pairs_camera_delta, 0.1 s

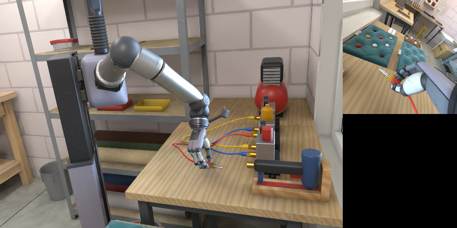R 116 158 933, 41 87 25, -59 47 -66, 11, tips 13 28 105, 20 52 105, 6 52 105, -9 36 47. Base. Camera 558, -10 -94 -33

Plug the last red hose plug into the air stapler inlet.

position x=+22 y=-6 z=+3 rotation rx=+0.8 ry=-11.4 rz=-5.6 grip=-11 thumb thumb_x=+0 thumb_y=+14 thumb_z=-5 index index_x=-1 index_y=-7 index_z=-2 middle middle_x=-1 middle_y=-6 middle_z=-3 ring ring_x=+0 ring_y=+0 ring_z=+0 | base forward=+0 left=+0 turn_left=+0.0
